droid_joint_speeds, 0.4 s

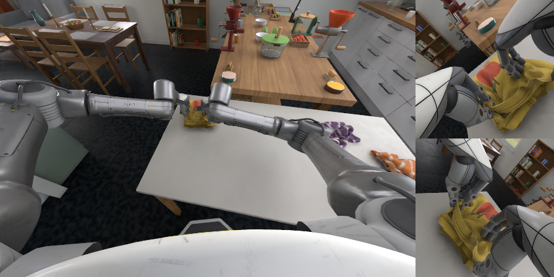R joints 51 34 -58 107 30 -79 59, 666 -49 890, 0 0 -100, 97 26 0, 49, tips 13 18 134, 25 84 136, 6 84 136, -11 84 131. L joints 76 45 -91 103 41 -52 75, 698 64 893, 0 0 -100, -94 34 0, 0, tips 17 -43 135, 28 -57 136, 6 -47 133, -11 -51 132. Torso joints 721. Base. Camera 131 -6 1411, 60 -5 -80, -9 -100 0

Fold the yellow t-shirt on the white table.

[-0.03, -0.01, -0.01, -0.02, -0.03, 0.03, 0.00, 0.53, 0.000, 0.000, 0.000, 0.000, 0.000, 0.000, 0.000, 0.000, 0.000, 0.000, 0.000, 0.000, 0.00, 0.00, 0.00, 0.00, 0.00, 0.00, 0.00, 1.00, 0.000, 0.000, 0.000, 0.000, 0.000, 0.000, 0.000, 0.000, 0.000, 0.000, 0.000, 0.000, 0.000, 0.000, 0.000, 0.000]
